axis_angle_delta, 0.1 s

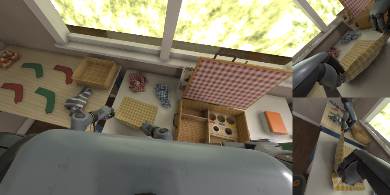R 237 18 860, 0 -1 -100, 61 79 -1, 0, tips 18 51 119, 24 57 124, 6 53 124, -14 43 56. L 310 266 887, 8 -6 -99, -84 54 -10, 0, tips 18 -42 122, 24 -58 125, 6 -55 124, -14 -42 56. Base. Head 6 63. Camera 111 6 1601, 45 5 -89, 10 -99 0

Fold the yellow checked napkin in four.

right position: 0.2 0.0 -0.1; rotation: -0.49 0.70 0.52 0.1; thumb: 0.3 1.9 -1.1; index: -0.1 -1.6 -0.7; middle: 0.0 -1.3 -0.8; ring: 0.0 0.0 0.1
left position: 0.2 0.0 0.0; rotation: -0.04 0.94 0.35 0.1; thumb: 0.1 -1.4 -0.6; index: -0.1 1.1 -0.4; middle: 0.0 0.7 -0.4; ring: 0.0 0.0 0.0
base: 0.0 0.0 0.0
